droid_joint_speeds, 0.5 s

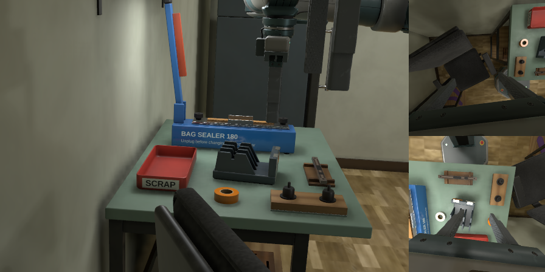R joints 93 1 -87 95 -87 93 -75, 510 126 173, -1 0 -100, 19 98 -1, 76. L joints -19 121 19 96 119 -85 15, 512 546 323, 0 0 -100, 0 -100 0, 128. Torso joints 677. Base. Camera 677 1210 412, -2 -96 -26, -100 1 4

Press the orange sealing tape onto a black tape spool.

[-0.17, -0.34, -0.12, -0.83, -0.15, -0.16, -0.07, 0.41, 0.00, 0.00, 0.00, 0.00, 0.00, 0.00, 0.00, 0.00, 0.000, 0.000, 0.000, 0.000]
